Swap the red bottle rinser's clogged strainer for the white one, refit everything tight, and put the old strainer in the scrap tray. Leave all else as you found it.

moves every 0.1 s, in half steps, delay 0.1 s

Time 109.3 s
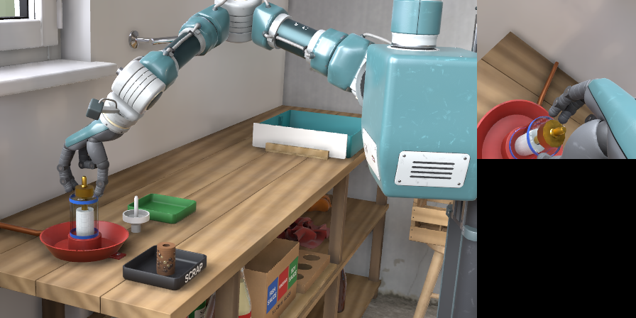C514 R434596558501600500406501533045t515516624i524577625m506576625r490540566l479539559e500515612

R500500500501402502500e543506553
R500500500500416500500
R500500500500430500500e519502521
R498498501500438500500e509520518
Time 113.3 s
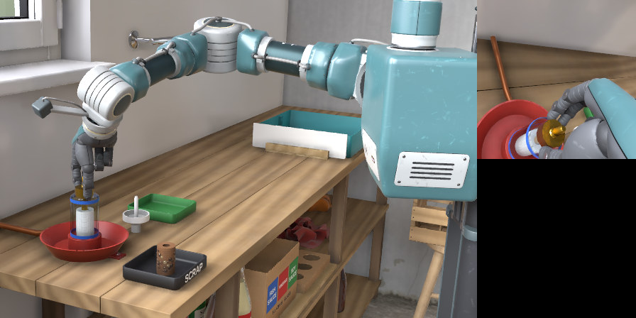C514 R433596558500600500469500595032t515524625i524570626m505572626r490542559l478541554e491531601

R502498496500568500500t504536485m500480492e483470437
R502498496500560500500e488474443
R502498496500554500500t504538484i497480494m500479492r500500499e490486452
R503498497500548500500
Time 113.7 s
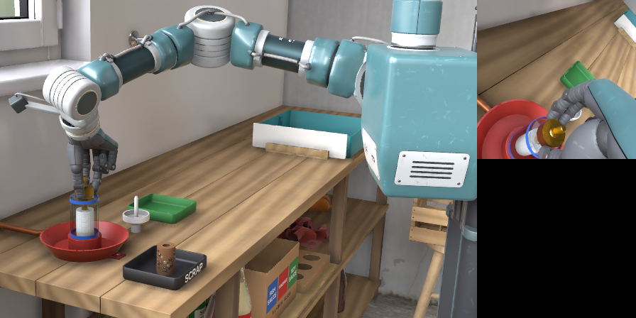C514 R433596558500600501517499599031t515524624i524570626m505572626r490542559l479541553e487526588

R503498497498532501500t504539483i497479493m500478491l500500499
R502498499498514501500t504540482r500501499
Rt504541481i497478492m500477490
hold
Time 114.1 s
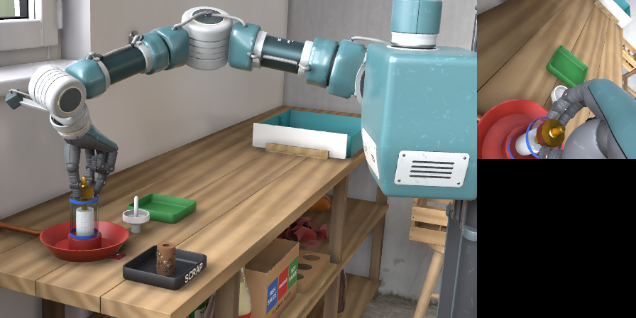C514 R433596558500600500536500593031t515525624i524570626m505572626r490542558l478541552e486527584

Rt505543480i497477492m500476490l500501500
Rt505544479m500475489r500500499
Rt505542480i497478492m500477490
Rt502527490i498487496m500485494r500500502l501500501
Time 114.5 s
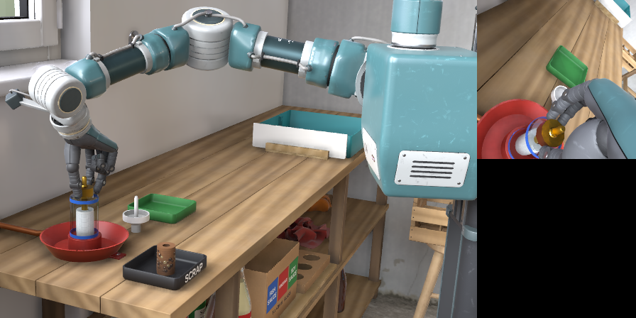C514 R433596558500600500536500593031t515525625i525570626m506573626r490542557l478542552e486527584

Rt500504498i498501499m500498498r500500504l501498505
R500498497500500500500t500493500i499507500m500504499r500498508l501497505
Rt500491500i499508500m500505499l500498505
Rt500490500m500505500r500498503l500499504
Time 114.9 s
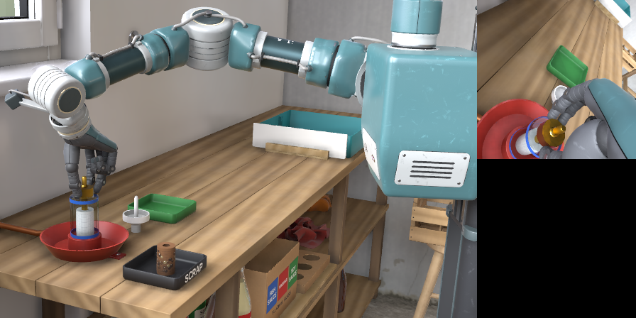C514 R433596558500600500536500593036t515522624i524573625m506574625r490541563l479539557e486527584

Rt500496500i500502500m500502500r500500502l500500502
Rr500500501
R503500497500492500500m500499500
R503500497500470500500t500501500
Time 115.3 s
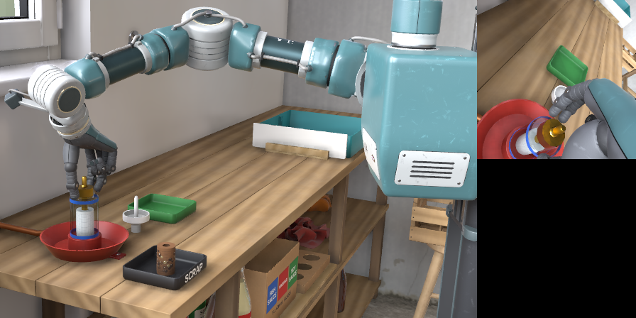C514 R433596558500600500535500594046t515516624i524577625m506578625r490540566l478539559e486527584

R504500499502450499500e510480522
R503498500502442499500
R502496499501442502500
R502498499501444502500
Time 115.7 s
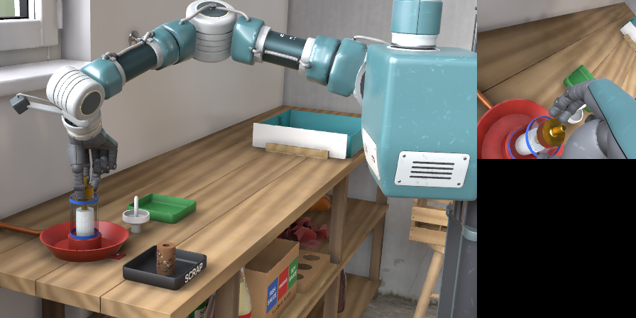C514 R433596558501600500501500600045t515516624i524577625m506577625r490540566l478539559e487523588

R503498497500442500500t500504500i500496500m500496500e516478533
R503500497500436500500t500510500i500490500m500490500
R503498497500438500500t500511500i500488500m500488500
R503500497500456500500t500510500i500493500m500501500
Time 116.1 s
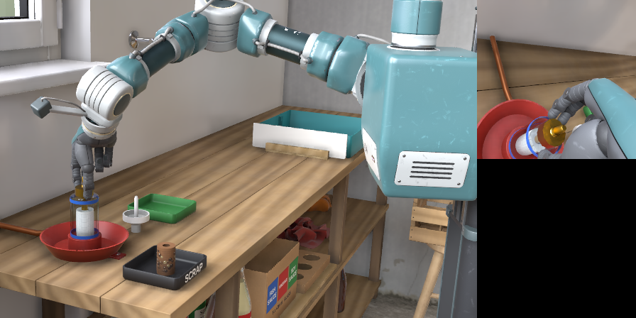C514 R434596558500600500458500591035t515522624i524571626m506574626r490540566l478539559e491519596

R501500494500480500500t500503499i499499499m500497498
R501500494500502500500t500504499r500500498l501501499
R502502496500522500500t500508498i499492498m500491498l501501498
R502500499500546500500t501509498r500500497
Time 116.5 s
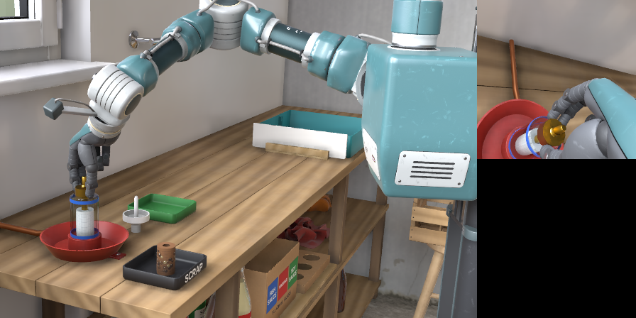C514 R433596558500600500448500585029t514526624i523570625m506570624r490540565l479539559e493518600

R502500499500562500500t502510498i499490498m500493499r500500497l500500497e479514455
R502500496500564500500t503511497
R502500496500560500500t504513497i499491498r500501498
R503500497500558500500t504514497m500494498l500501499
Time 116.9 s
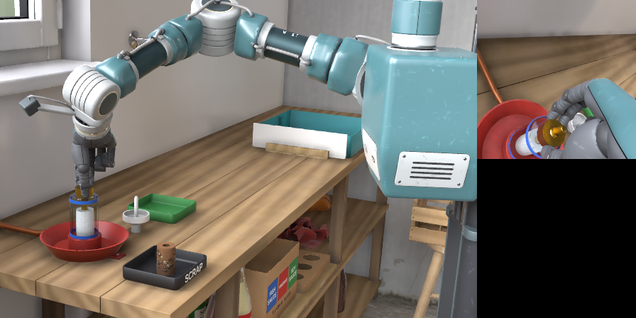C514 R433596558500600500487500599026t514527624i524569625m506568625r490540562l479540556e489521592

R503500497500558500500i499490498m500493498
R503500497500558500500t504516496i498489498e488520466
R503500497500550500500t504518495i498488497m499492497r500500499l500500499
R503502497500528500500t504519494m499491497
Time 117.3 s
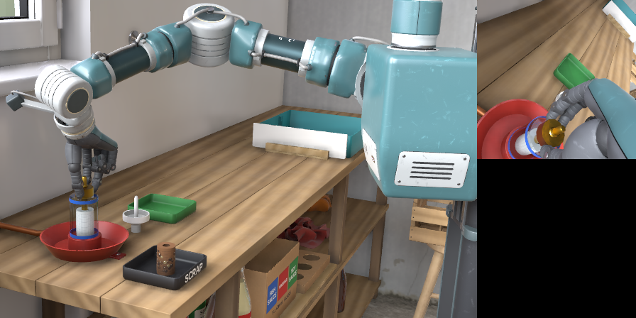C514 R433596558501600500529500596026t515527624i524568626m506567625r490541561l479540555e486525586

Rt503520494i498487496
Rt503521493m500491497
Rt503523493i497486496
Rt502514496i498492498m500495498
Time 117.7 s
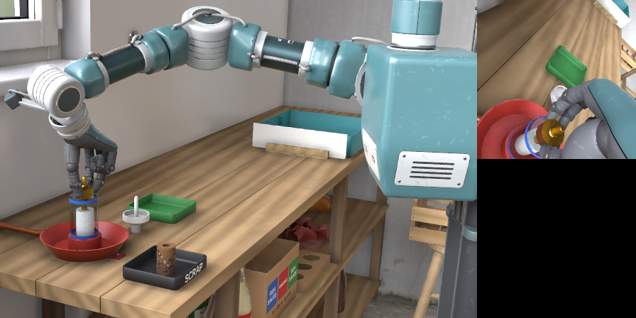C514 R433596558501600500536500593025t515527624i525568625m506566624r490541560l478540554e486526584

Rt500502500i500499500m500499500
Rt500499500i500501500m500501500
Rt500498500i500501500m500502500
Rt500498500i500502500m500502500
Rt500498500i500503500m500503500
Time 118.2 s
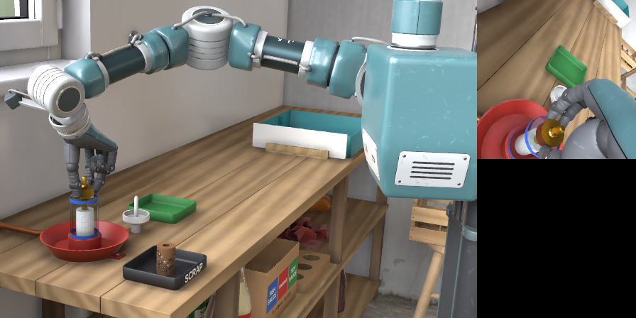C514 R433596558501600500536500593029t515524624i525569626m506568625r490541560l478540554e486526584

Rt500493500i500508500m500507500r500500502l500500502
Ri499509500m500507500r500499503l501499503
Ri499509500r500498503l501498503
Ri499502500m501504501r500499503l501499503
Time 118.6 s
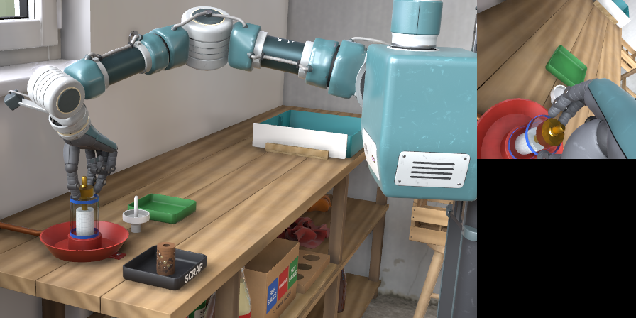C514 R433596557501600500536500593042t515518624i524577625m506574624r490540562l479540556e486527584

R502498499501490502500i500499500l500500502
R502498499501470502500m501504501r500500502
R502498499500452500500i500498500m500501500r500500502l500500501
R502498499500444500500i500499500
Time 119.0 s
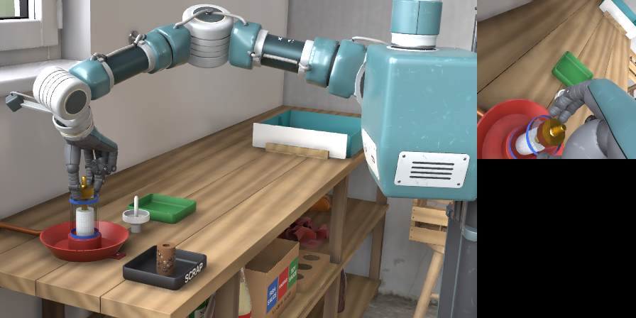C514 R433597558500600501522499597046t515517624i524578625m507578625r490540565l479539559e486526585

R503498497500442500500m500499500e514476530
R503498497500442500500m500499500
R502496499500440500500t500504500i500495500m500496500
R502498499501436502500t500510500i500490500m500491500
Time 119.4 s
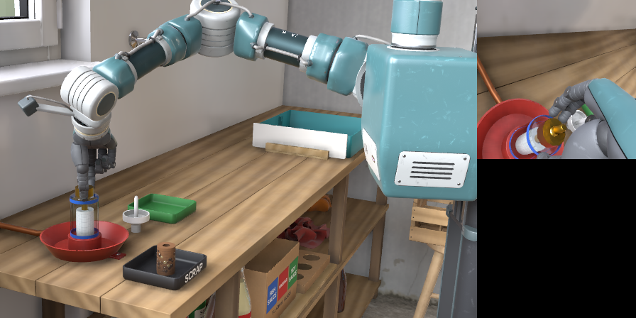C514 R433596558500600500480500598045t515517624i524577625m507577625r490540566l479539559e489521592

R502498499501440502500t500512500i500488500m500488500
R503500497500456500500t500510500i500494500m500501500
R502500496500478500500t500502499m500497498e507494512
R501502494500500500500t501521493i498488496m499487495r500501498l500501499
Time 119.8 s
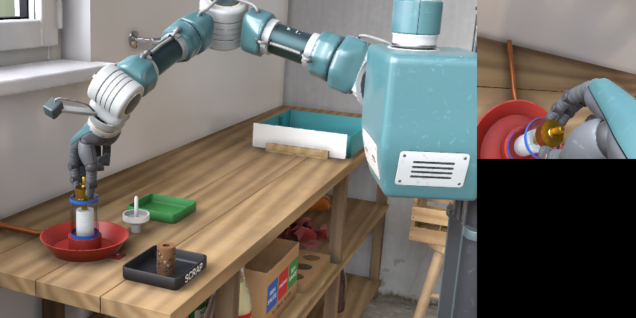C514 R434596558500600500446500584030t516526625i524569626m506573626r490540566l479539559e493519600

R502502496500522500500t504537484i497478492m499479492r500500497l501500497
R502500496500548500500t506543478i497473489m499479491
R502500496500562500500t507544477i497473489r500500497l501500497e479518458
R502500496498564501500t508543477r500500497
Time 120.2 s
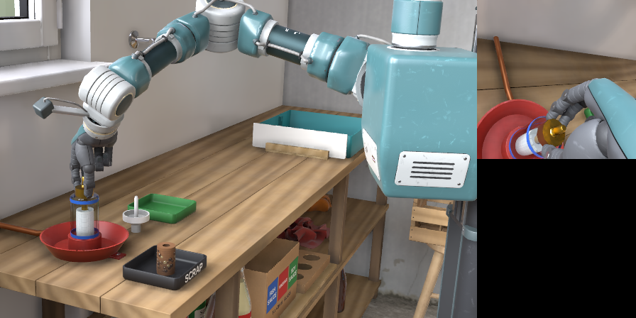C514 R433596558500600501465500594024t513528623i526568625m506567624r491540563l479539557e491519597

R500500497498560501500m500480491l500500498
R503500497499560498500t513542478r500500497l500500498e483520460
R502500499500558500500
R502500499498558501500t514539480i491477491m499481491r499500497l500501498
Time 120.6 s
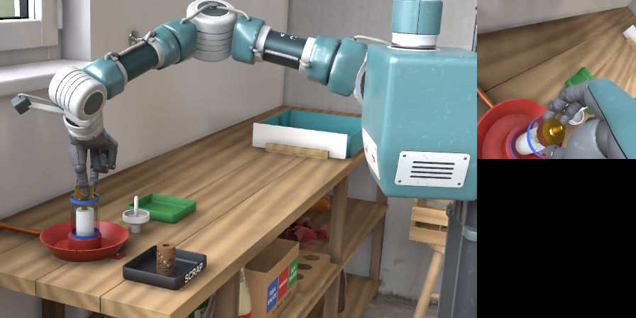C514 R433596558500600500509500600022t509530623i529566625m507568624r491540560l479539554e488523589

R502500499498550501500t514536482i491478491m498482492r499501498l500501498
R502500499500528500500t514532486i493480493m499485494
Rt513536482i496476491m500484493r500501499l500501498
Rt511543477i496472489m501482492r500501499
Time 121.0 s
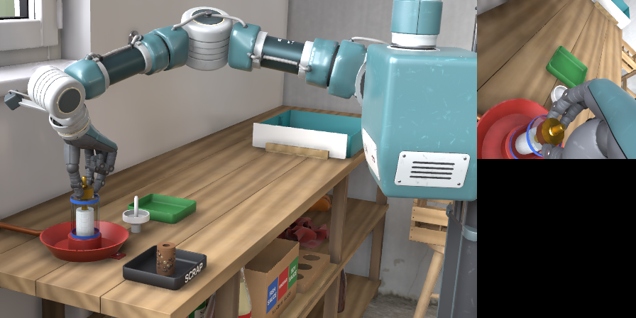C514 R433596557500600501536499593024t515529624i524569625m505566624r490540558l479540552e486527584

Rt509542477r500501499l500501499
Rr500501499
Rr500502499
R498500501
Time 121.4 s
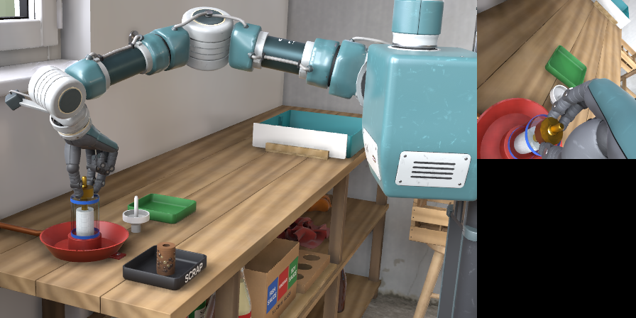C514 R434596557501600501536499593023t518528624i523569625m506565624r490541556l478541551e486527584

R498500501498500501500t504532486i498479493m500488494r500501500
Rt501510498i499494499m500496499r500499500
Rt500499500i500501500m500501500
Rt500499500m500502500r500499500
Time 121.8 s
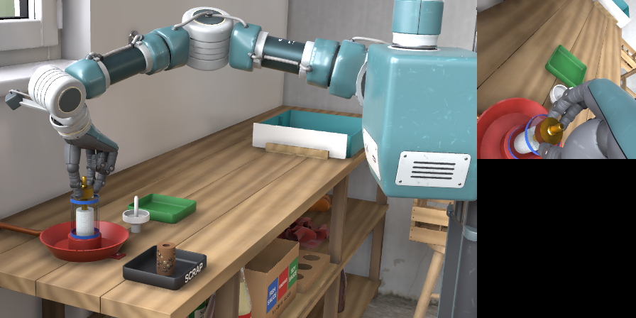C514 R434596557501600500536500593025t518527624i523570625m505565624r490542556l478542551e486527584

Rt500499500i500502500m500502500
Rt501499500i500502500m500503500
Rt500493499i500507500m501507500r500499502l500499501
Rt499489500i500511500m501511501r500499504l500499504
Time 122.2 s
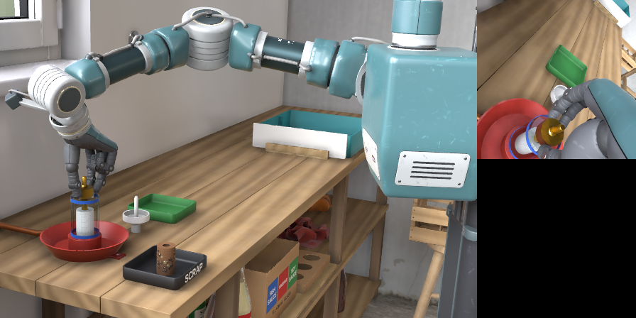C514 R433596557500600500536500593030t517525624i523571625m505569624r490541556l478541551e486527584

Rt498491500i500512500m501508501l500499503
Rt498496501i500505500m500503501r500500506l501499505
R503498497500494500500t499500500i500498500l500500503
R502498499500474500500i500495500r500500504l500500503
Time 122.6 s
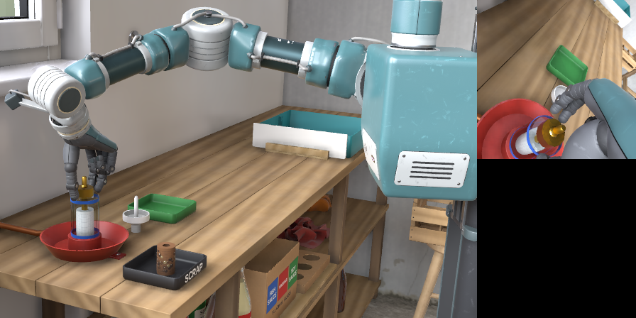C514 R433596558500600500535500594049t516515624i523582625m506577625r490540562l478540556e486527584

R502498499501454502500i500495500l500500502e508480519
R504498499501444502500r500500502
R503498497502442499500
R502498499502442499500l500500501
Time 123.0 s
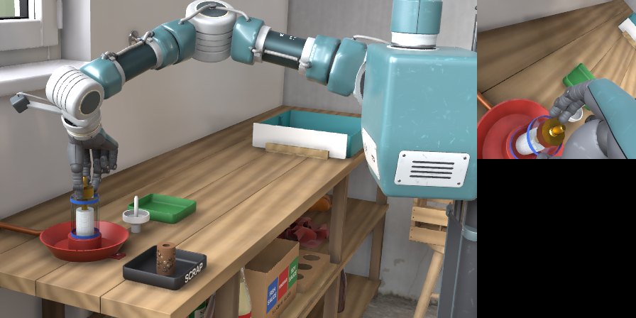C514 R434596558500600500503500600045t516516624i523577625m506577625r490540565l478540558e487523588

R502498499500442500500t499502500i500497500m500497500l501499501e516478533
R502498499500438500500t499508500i500492500m500491500
R502498499501436502500t500511500i500488500m500488500
R503498497501452502500t500511500i500490500m500495500
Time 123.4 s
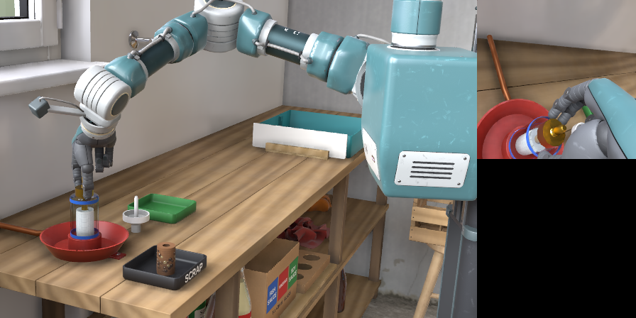C514 R433596558500600500460500592037t515520624i523572625m506573626r490540566l479539559e491519595

R503498495500474500500t500505500i500499500m500498499
R502500493499498498500t501517495i499492497m500489495r500500499l500500499
R501500494500518500500t503534486i498481493m500479491r500500497l500500498
R501500494498542501500t506544476i497475490m499472487l501500497
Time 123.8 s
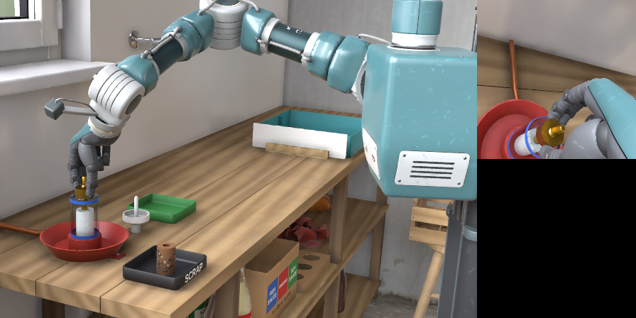C514 R434596558500600500447500585029t515526624i523568625m506573626r491540565l479539559e493518600

R502500496498560501500t507543477i497476491r500500497e479516458
R502500496498566501500t510544477i496475490m500470486r499500497l501501497
R502500496500564500500i496474490
R502500496497562500500r500500497l500500498
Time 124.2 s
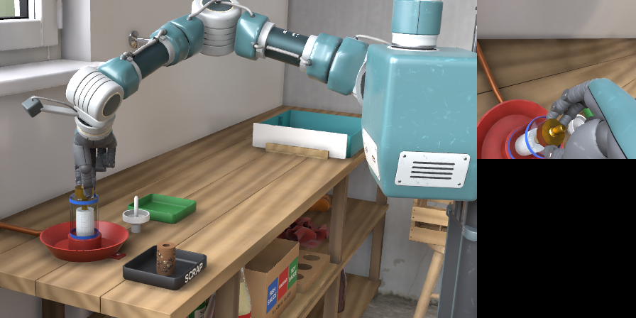C514 R434596558500600501484499599026t511528623i524567625m507573626r490540561l480539555e490521593

R501500494497560500500t512544477m495469485r500501497l500500498e486520463
R502500496498560501500
R503500495498554501500t515543477i496477491r500501497l500501498
R505500496497534500500t516539481i496479493m498472487
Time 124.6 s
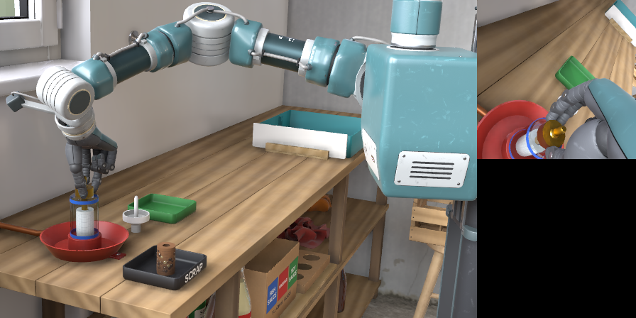C514 R433596558500600501526499597026t508528623i525566625m507573626r490541558l479540553e486525586

Rt517541479i496478492m499471486r500501498
Rt518542478m498470486l500501499
Rt516539481i496479492m497471487r499501499
Rt512529489i496485495m501480492
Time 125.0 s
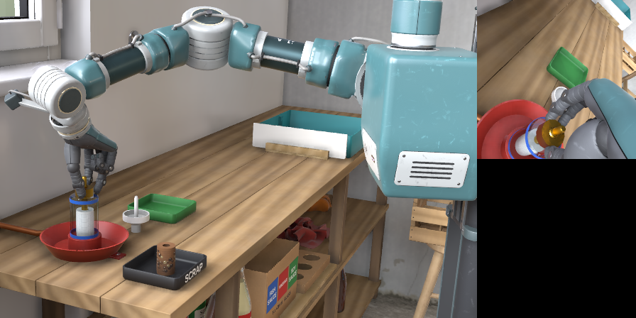C514 R433596558501600501534499594024t511528623i526567625m499569625r490542556l478541551e486526584

R502500499t502508498i498495499m507502501r500500501
Rt496498500i499498500m505514504r501499500l500499501
Rt495497500i499498500m503513504
Rt497497500i499499499m501510502
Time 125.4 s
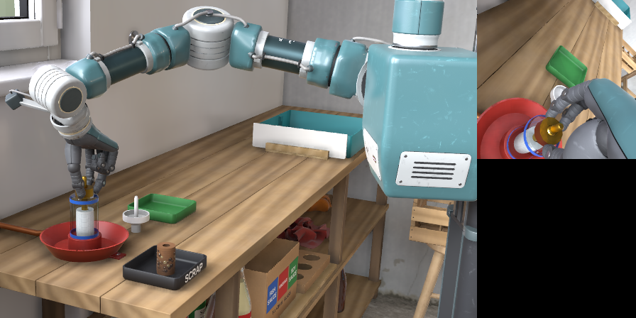C514 R433596557501600500535500594027t511527623i526570626m505569625r490541557l478541552e486527584

Rt499498500i500501500m502507501
Rt501492500i500505500m502510501r500500502l501500501
Rt503490501i499509500m501513500r499499506l501499504
Rt504492501r499499504l500499503
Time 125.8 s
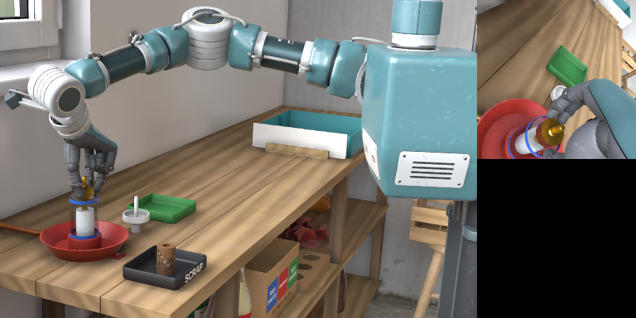C514 R433596557501600500535500594038t510522624i525572626m507578626r491541557l478540552e486527584

Rt504497501i498503500m499500499r500499503l500499505
R503498497501496502500m499495500r500500502
R503498497501476502500m499493500l501500504
R502498499500454500500i500499500r500500502l501500502
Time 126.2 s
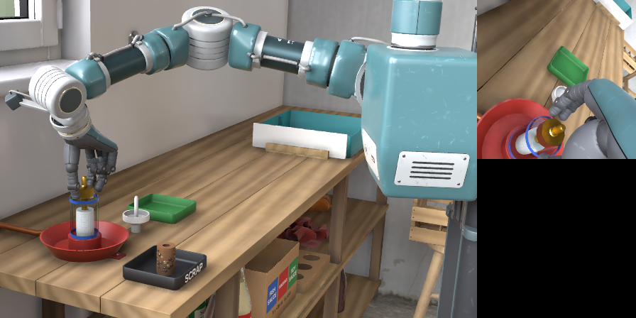C514 R433596557500600500532500595047t514516625i523577626m507580626r490540562l478539558e486527584

R503498500500444500500r500500502e510478525
R502498499500442500500r500500502
R503498497502442499500r500500502
R502498499503442500500t501503500i500496500m500496500
